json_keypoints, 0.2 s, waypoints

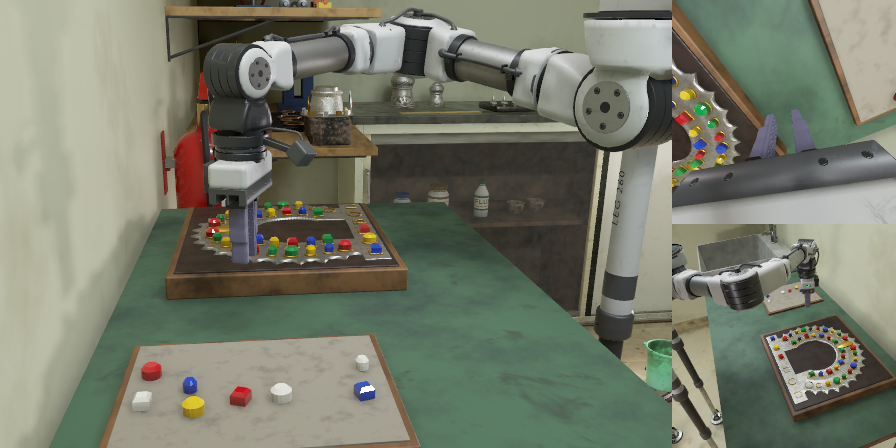R 707 -83 88, 0 0 -100, 36 93 0, 22. Base. Camera 743 753 364, -17 -94 -28, -98 18 1
{"arm": {"points": [707.5, -82.0, 208.5, 700.0, -102.1, 88.6, 715.0, -63.0, 88.4]}, "base": [0.0, 0.0, 0.000]}

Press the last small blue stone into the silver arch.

{"arm": {"points": [725.5, -29.2, 208.7, 718.0, -49.3, 88.8, 732.8, -10.2, 88.6]}, "base": [-0.1, -0.1, 0.000]}
